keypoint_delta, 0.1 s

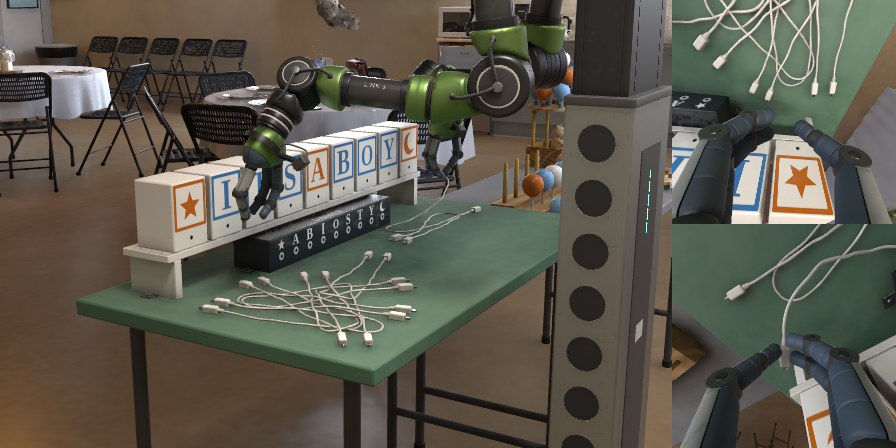R 260 426 2302, -7 100 6, -89 -3 -45, 5, tips 0 -11 145, 12 10 146, -12 13 147. L -148 367 1614, -22 97 13, -53 0 -85, 21, tips 0 20 145, 12 -18 146, -12 -18 146. Base. Camera 1328, 0 24 97, 100 1 0

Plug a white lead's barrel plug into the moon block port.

R479490505492501498513502489t500516493i500489495m500486494 L500500500498500497503500504t500500500i500500500m500500500 B500500500
